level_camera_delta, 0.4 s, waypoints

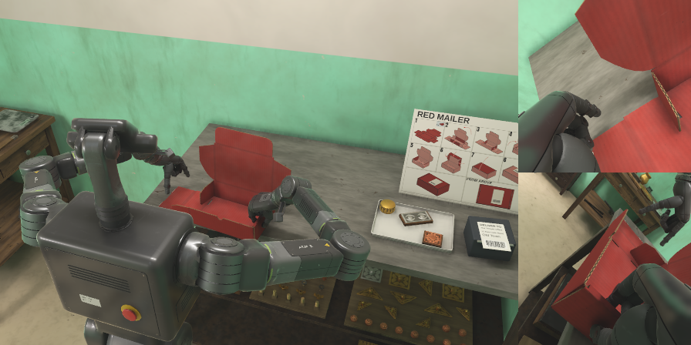R -24 1060 1145, -3 99 16, -93 -9 35, 0, tips 16 35 124, 16 55 124, 7 45 62, -10 43 56, -22 42 51. L -312 1030 1330, 12 98 -14, -48 -6 -87, 72, tips 15 13 123, 15 -106 124, 6 -43 74, -10 -40 66, -21 -39 60. Base. Camera 1944, -2 60 80, 100 3 0

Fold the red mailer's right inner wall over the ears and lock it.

R500501500500500500500t501515495i502489496m500500501r500499500l501499501 L498547521497505507499t500500500i500500500m500500500r500500500l500500500 B500500500
